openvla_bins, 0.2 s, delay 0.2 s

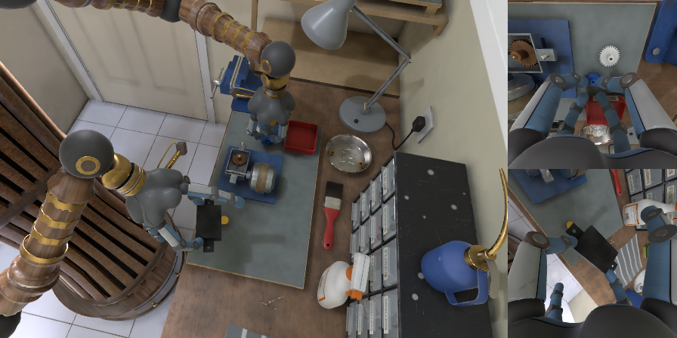R -130 119 702, 53 51 67, 9 76 -65, 82, tips 0 -51 179, 115 0 177, -1 51 179, -115 0 177. L 45 -118 955, -4 49 87, -55 -74 39, 29, tips 0 24 179, 25 0 179, 0 -25 178, -24 0 179. Camera 876, 4 -49 -87

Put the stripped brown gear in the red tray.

128 128 128 128 128 128 89 128 128 128 128 128 128 128 128 128 128 128 128 113 130 98 128 128 128 26 128 128 128 127 128 127 128 129 127 130 128 127
